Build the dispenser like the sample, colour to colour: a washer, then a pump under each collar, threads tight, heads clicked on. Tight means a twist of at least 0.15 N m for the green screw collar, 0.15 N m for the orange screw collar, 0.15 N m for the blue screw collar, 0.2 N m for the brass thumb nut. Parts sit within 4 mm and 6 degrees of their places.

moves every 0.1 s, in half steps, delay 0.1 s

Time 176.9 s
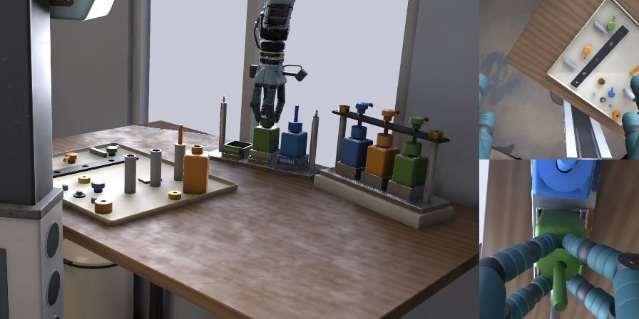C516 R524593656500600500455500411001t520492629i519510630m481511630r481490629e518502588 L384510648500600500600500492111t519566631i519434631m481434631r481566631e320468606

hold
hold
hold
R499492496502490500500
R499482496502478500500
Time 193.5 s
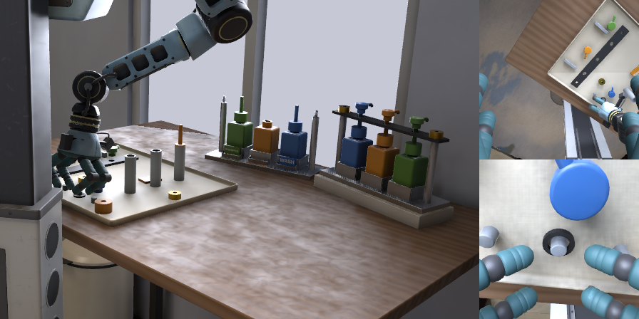C516 R424622571487597478586499449033t519475609i519525609m481525609r481475609e495529592 L383510648500600500600500492111t519566631i519434631m481434631r481566631e320468606

hold
hold
Rt500505500i500495500m500495500r500505500
hold
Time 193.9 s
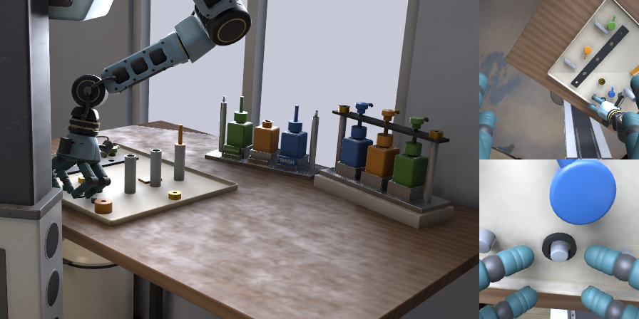C516 R424623571487597478586500449032t519476609i519524609m481524609r481476609e495529591 L383510648500600500600500492111t519566631i519434631m481434631r481566631e320468606

Rt500505500m500495500r500505500
Rt500505500i500495500m500495500r500505500
Rt500505500i500495500m500495500r500505500
Rt500505500i500495500m500495500r500505500
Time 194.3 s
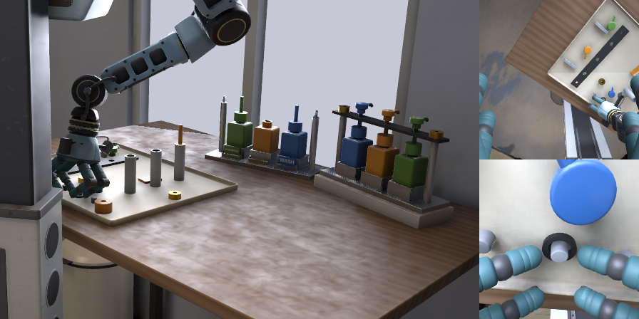C516 R424623571487597478586500449019t519483609i519518609m481518609r481482609e495530591 L383510648500600500600500492111t519566631i519434631m481434631r481566631e320468606

Rt500505500i500495500m500495500r500505500
Rt500503500i500497500m500495500r500505500
Rt500499500i500501500m500495500r500505500
Rm500495500r500505500
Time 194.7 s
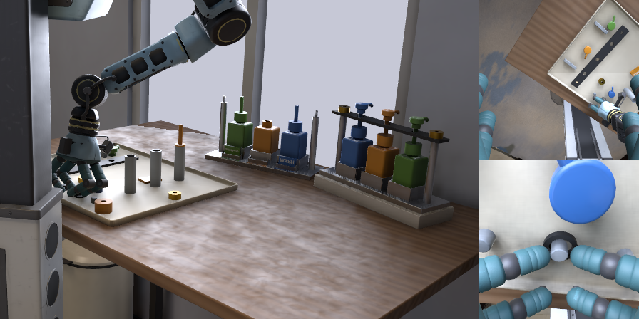C516 R424622571487597478586500449013t519486609i519515609m481512609r481488609e495529591 L383510648500600500600500492111t519566631i519434631m481434631r481566631e320468606

Rm500495500r500505500
Rm500495500r500505500
Rm500495500r500505500
Rt500501500i500499500m500499499r500501499
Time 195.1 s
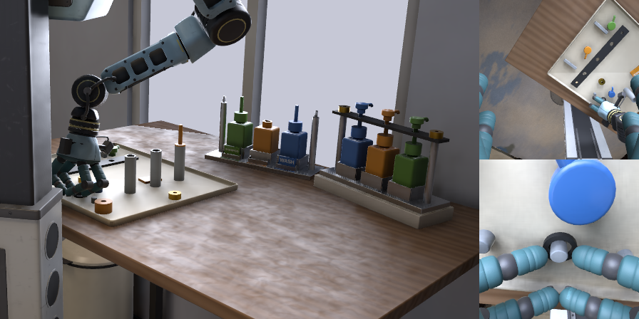C516 R424623571487597478586500448015t519485609i519517609m481507609r481493610e495530591 L383510648500600500600500492111t519566631i519434631m481434631r481566631e320468606

R500500498t500502499i500498499r500501498
R500492498
R500482498i500497499m500498498r500502498
R502470500500498500500t500501500m500498499
R508456503
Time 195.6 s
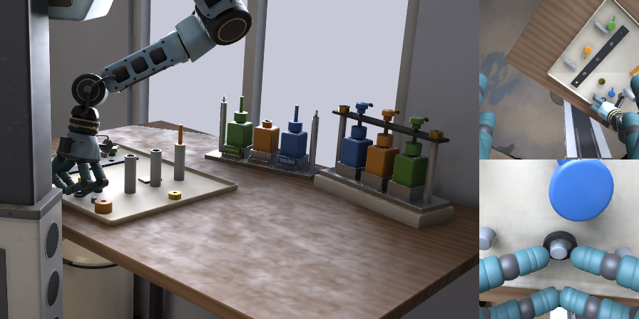C516 R424621571487597478586500448013t519486608i519515608m481507608r481493608e496528592 L383510648500600500600500492111t519566631i519434631m481434631r481566631e320468606

R522428516502492500500e532446517
R540402529502486500500e550422518
R567392549502476500500e567400513
R591396567504468499500t500502499
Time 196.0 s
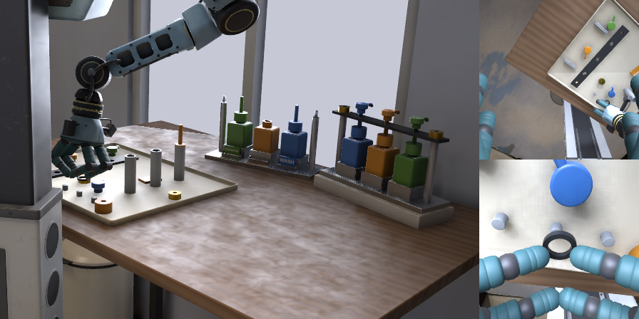C516 R427609574488597478588501452013t519486609i519515608m481507608r481493608e503519594 L383510648500600500600500492111t519566631i519434631m481434631r481566631e320468606

R609410580504462499500i500497499m500498499r500502499
R620424590504458499500
R627438595502454498500t500502499i500496498m500497498r500503498
R630448597502452498500
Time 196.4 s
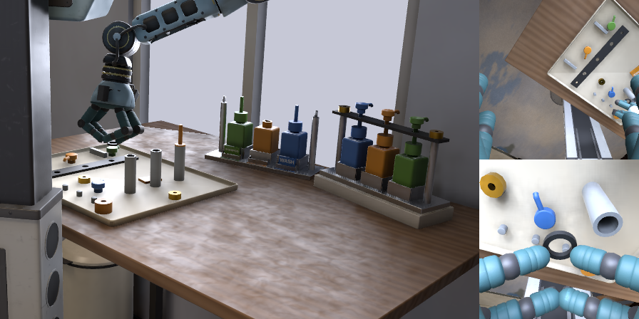C516 R444595587492597479596501471012t519486609i519515609m481507608r481493608e516503590 L383510648500600500600500492111t519566631i519434631m481434631r481566631e320468606

R632458600502452498500
R634464602503452496500t500503498r500503498
R636472602501452496500
R638476603501452496500
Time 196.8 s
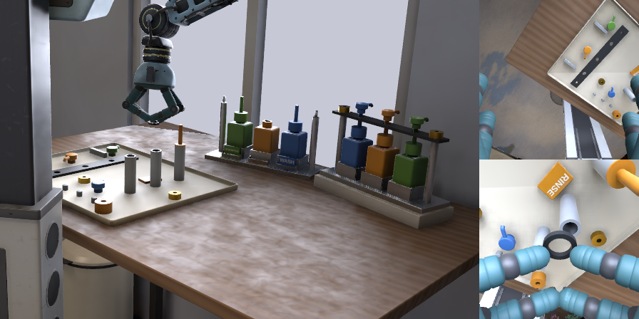C516 R465588603498598479600501496012t519486609i519515609m481506608r481494608e524495582 L384510648500600500600500492111t519566631i519434631m481434631r481566631e320468606

R638480603501452496500e512474486
R638484603500450498500
R638488603498450498500
R639490605499450496500
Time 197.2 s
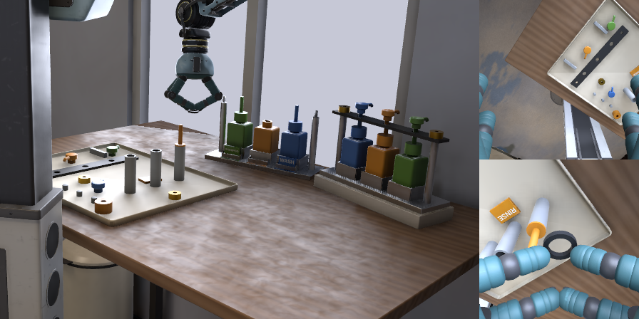C516 R486585620504598479597500522012t519486608i519515609m481506608r481494608e526493580 L384510648500600500600500492111t519566631i519434631m481434631r481566631e320468606

R639494605499450496500
R639498605499450496500
R638504603497452495500
R632510600497454495500
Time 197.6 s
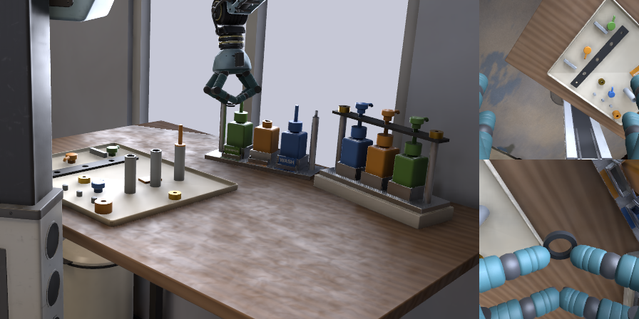C516 R508584637511597480588500547012t519486608i519515609m481506608r481494608e522494585 L384510648500600500600500492111t519566631i519434631m481434631r481566631e320468606

R612516584497460495500
R587520566498468498500
R555516539500478498500
hold
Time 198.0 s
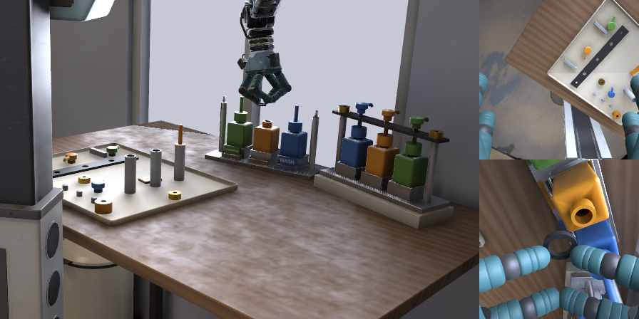C516 R526586650516597480577501564012t519486608i519515609m481506608r481494608e514501592 L384510648500600500600500492111t519566631i519434631m481434631r481566631e320468606

hold
Rt500501500i500497498m500498499r500502499
R500502498500500498500m500499499
hold
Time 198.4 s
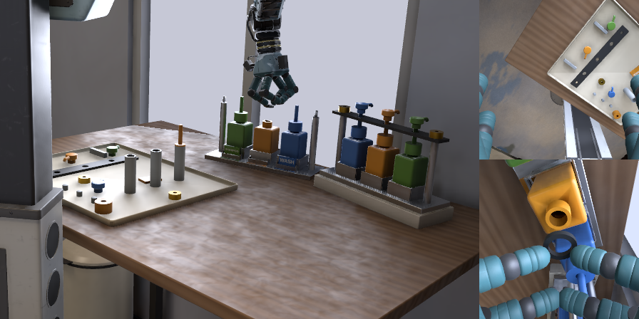C516 R528587652517597481574500567012t519486609i519515609m481506608r481494608e513501592 L384510648500600500600500492111t519566631i519434631m481434631r481566631e320468606

hold
Rt500502499
R498508498
R497522495
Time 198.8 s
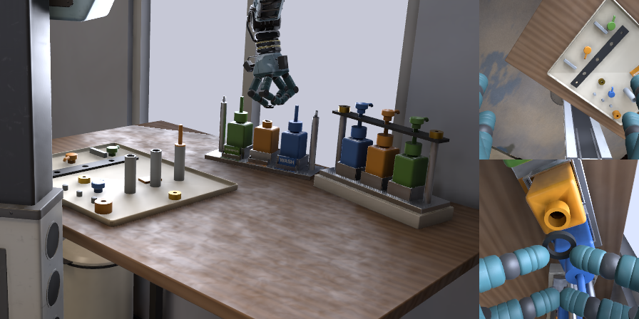C516 R528587652517597481574500567012t519486609i519515609m481507608r481494608e513501593 L384510648500600500600500492111t519566631i519434631m481434631r481566631e320468606

R496536497
R496542497
R496538497
R497532495
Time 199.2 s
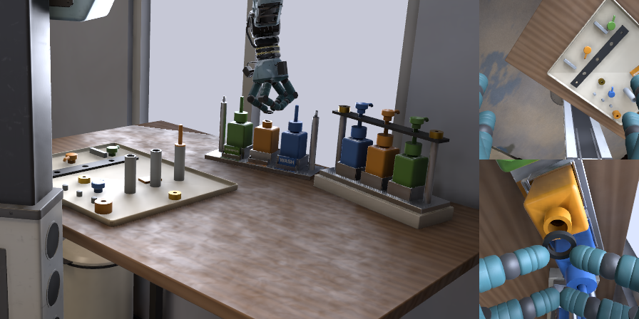C516 R528592652517597480574500567012t519486609i519515609m481507608r481494608e510505594 L384510648500600500600500492111t519566631i519434631m481434631r481566631e320468606

R499522496
hold
hold
R498502498
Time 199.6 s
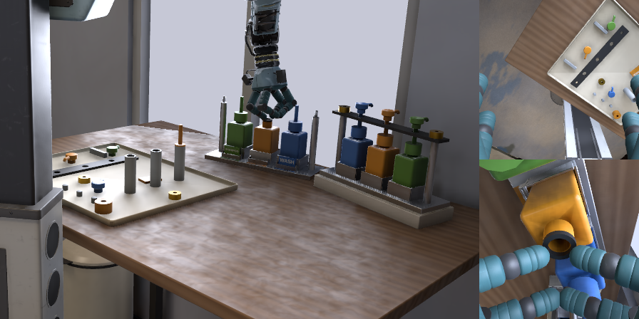C516 R528595652517597481574500567012t519486609i519515609m481507608r481494608e509507594 L384510648500600500600500492111t519566631i519434631m481434631r481566631e320468606

hold
hold
Ri500498499r500501499
Rt500501500i500499500m500499500r500501500
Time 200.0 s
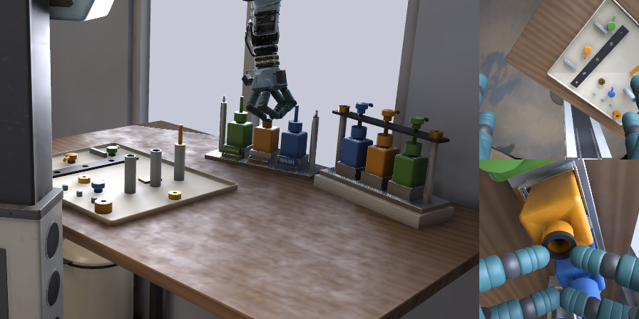C516 R528595652517597481574500567013t519486609i519515609m481507609r481493609e509507595 L384510648500600500600500492111t519566631i519434631m481434631r481566631e320468606

Rt500499500i500501500m500501500r500499500
Rt500496500i500503500m500504500r500497500
Rt500494500i500506500m500506500r500495500
Rt500490500i500510501m500516500r500484500
Rt500493500i500507500r500485500
Ri500504500m500511500r500488500
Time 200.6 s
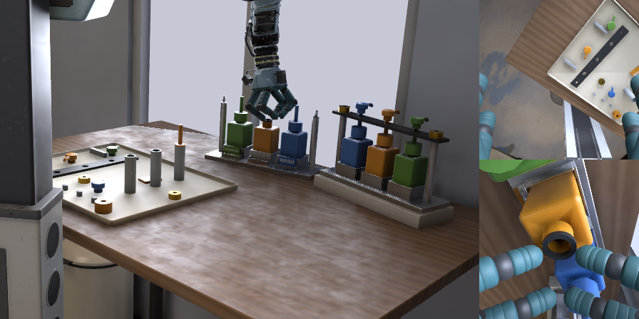C516 R528595652517597481574500567027t519478609i519522609m481517609r481484609e509507595 L384510648500600500600500492111t519566631i519434631m481434631r481566631e320468606

hold
hold
R497496495
R489480492502508498500
